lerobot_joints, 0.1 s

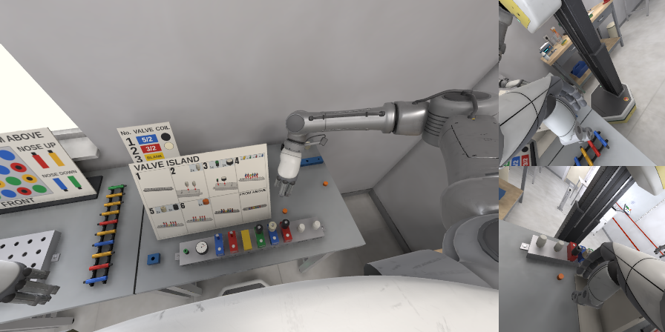R joints 57 57 -78 107 111 -72 -101, 459 -210 114, 0 6 -100, -88 48 3, 35, tips 14 25 134, 25 76 135, 7 76 135, -11 44 71. L joints 58 111 -98 129 130 -52 -112, 256 464 202, 0 0 -100, 36 93 0, 45, tips 14 -20 134, 26 -81 136, 6 -81 135, -11 -44 71. Torso joints 914. Base. Head -11 54. Camera 126 -13 753, 57 -11 -81, -19 -98 0
{"right_j1.pos": 57.2, "right_j2.pos": 56.5, "right_j3.pos": -78.4, "right_j4.pos": 106.8, "right_j5.pos": 111.4, "right_j6.pos": -71.9, "right_j7.pos": -101.1, "right_grip.pos": 34, "right_thumb_x.pos": 14.3, "right_thumb_y.pos": 24.8, "right_thumb_z.pos": 134.2, "right_index_x.pos": 25.3, "right_index_y.pos": 76.0, "right_index_z.pos": 135.5, "right_middle_x.pos": 6.5, "right_middle_y.pos": 76.2, "right_middle_z.pos": 135.0, "right_ring_x.pos": -10.6, "right_ring_y.pos": 43.5, "right_ring_z.pos": 71.1, "left_j1.pos": 58.0, "left_j2.pos": 111.0, "left_j3.pos": -98.3, "left_j4.pos": 128.6, "left_j5.pos": 129.8, "left_j6.pos": -51.7, "left_j7.pos": -112.2, "left_grip.pos": 43, "left_thumb_x.pos": 13.6, "left_thumb_y.pos": -20.3, "left_thumb_z.pos": 133.7, "left_index_x.pos": 25.8, "left_index_y.pos": -81.2, "left_index_z.pos": 135.7, "left_middle_x.pos": 6.4, "left_middle_y.pos": -81.5, "left_middle_z.pos": 134.8, "left_ring_x.pos": -10.6, "left_ring_y.pos": -43.5, "left_ring_z.pos": 71.2, "t1.pos": 914.3, "forward.pos": 0.0, "left.pos": 0.0, "turn_left.pos": 0.0, "pan.pos": -10.8, "tilt.pos": 54.4}

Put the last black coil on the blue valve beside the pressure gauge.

{"right_j1.pos": 55.4, "right_j2.pos": 57.5, "right_j3.pos": -75.2, "right_j4.pos": 97.8, "right_j5.pos": 114.3, "right_j6.pos": -67.9, "right_j7.pos": -100.7, "right_grip.pos": 34, "right_thumb_x.pos": 14.3, "right_thumb_y.pos": 24.8, "right_thumb_z.pos": 134.2, "right_index_x.pos": 25.2, "right_index_y.pos": 75.9, "right_index_z.pos": 135.5, "right_middle_x.pos": 6.6, "right_middle_y.pos": 76.1, "right_middle_z.pos": 135.0, "right_ring_x.pos": -10.6, "right_ring_y.pos": 43.8, "right_ring_z.pos": 70.4, "left_j1.pos": 58.0, "left_j2.pos": 110.9, "left_j3.pos": -98.3, "left_j4.pos": 128.6, "left_j5.pos": 129.7, "left_j6.pos": -51.6, "left_j7.pos": -112.1, "left_grip.pos": 43, "left_thumb_x.pos": 13.2, "left_thumb_y.pos": -19.7, "left_thumb_z.pos": 133.9, "left_index_x.pos": 26.0, "left_index_y.pos": -81.6, "left_index_z.pos": 135.6, "left_middle_x.pos": 6.4, "left_middle_y.pos": -82.2, "left_middle_z.pos": 134.7, "left_ring_x.pos": -10.5, "left_ring_y.pos": -43.5, "left_ring_z.pos": 71.3, "t1.pos": 914.9, "forward.pos": -0.1, "left.pos": 0.0, "turn_left.pos": 0.0, "pan.pos": -10.7, "tilt.pos": 54.3}
